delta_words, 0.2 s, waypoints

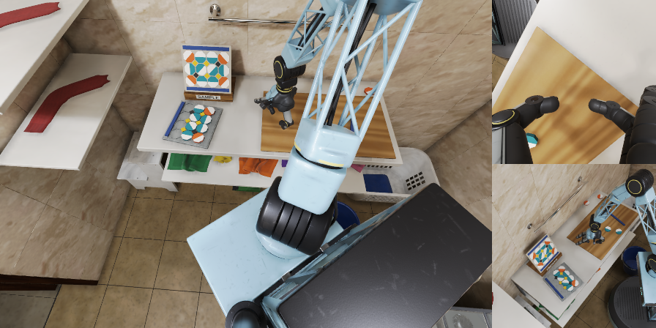R 136 786 661, -3 100 4, -50 -5 86, 48, tips 0 -37 158, 30 122 159, 0 35 160, -30 125 157. Camera 853, 0 88 48, 100 0 0

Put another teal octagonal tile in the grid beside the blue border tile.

R right 68 down 1 near 6 tipnear 1 cw 7 tipright 1 open 1t500500500i500503497m500499500r500499500
